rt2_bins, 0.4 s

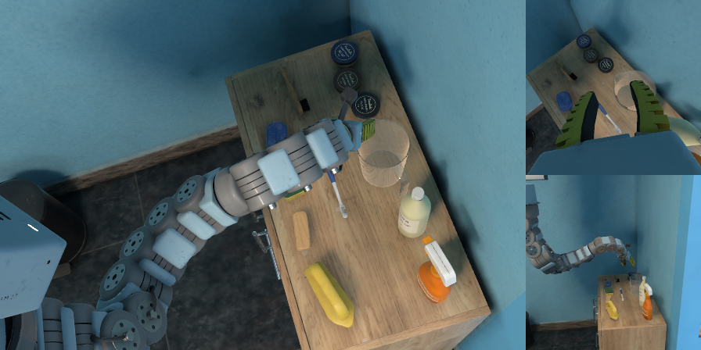R 693 340 250, 39 49 -78, 87 -48 13, 56. Base. Camera 548 -215 1375, -5 41 -91, 95 -25 -17

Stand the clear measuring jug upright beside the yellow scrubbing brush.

0 130 116 92 167 130 97 103 128 128 128
